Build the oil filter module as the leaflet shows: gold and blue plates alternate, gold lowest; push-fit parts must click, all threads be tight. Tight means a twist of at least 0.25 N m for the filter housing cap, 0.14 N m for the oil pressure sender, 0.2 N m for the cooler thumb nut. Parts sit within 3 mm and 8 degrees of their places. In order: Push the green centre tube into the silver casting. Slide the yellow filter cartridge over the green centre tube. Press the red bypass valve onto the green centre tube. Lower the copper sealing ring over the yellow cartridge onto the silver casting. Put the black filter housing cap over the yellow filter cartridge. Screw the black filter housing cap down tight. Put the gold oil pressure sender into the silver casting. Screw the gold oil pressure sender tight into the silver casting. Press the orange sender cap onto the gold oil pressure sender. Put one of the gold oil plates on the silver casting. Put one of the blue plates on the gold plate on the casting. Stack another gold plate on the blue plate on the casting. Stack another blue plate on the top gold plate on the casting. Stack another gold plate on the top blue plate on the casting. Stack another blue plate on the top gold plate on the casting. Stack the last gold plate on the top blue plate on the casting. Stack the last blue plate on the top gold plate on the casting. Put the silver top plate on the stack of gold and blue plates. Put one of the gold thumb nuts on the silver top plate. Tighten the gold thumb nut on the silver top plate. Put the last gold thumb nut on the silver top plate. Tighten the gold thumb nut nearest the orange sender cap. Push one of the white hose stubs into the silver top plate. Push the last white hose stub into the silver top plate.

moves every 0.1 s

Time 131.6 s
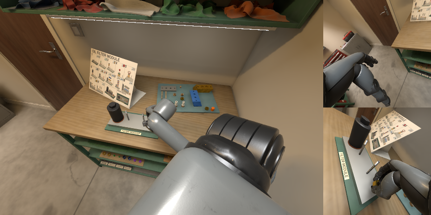C548 R489637350500600500454500589015t517533623i525562624m506566624r486543556e562619270 L365592263501600500574499433096t517513622i529394623m506393625r482393621e404595175 E452548

R500504501
R500505502
R500505502
R500505501
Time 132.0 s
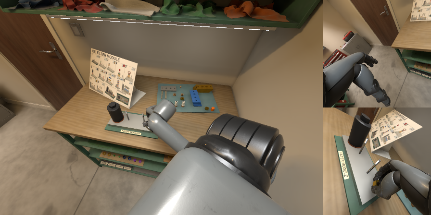C548 R489639350500600500454500589015t517533623i525562624m506566624r486543556e562619270 L365592263501600500574499433096t517513622i529394623m506393625r482393621e404595175 E452548

R501505500
R501506500
R500506500
R500505500
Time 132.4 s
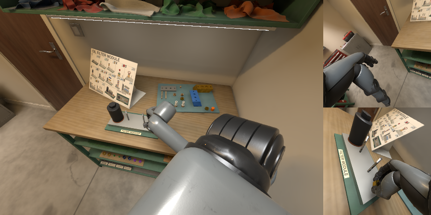C548 R489642351500600500454500589015t517532623i525562624m506565624r486543556e562619269 L365592263501600500574499433096t517513622i529394623m506393625r482393621e404595175 E452548

R499505500
hold
hold
hold
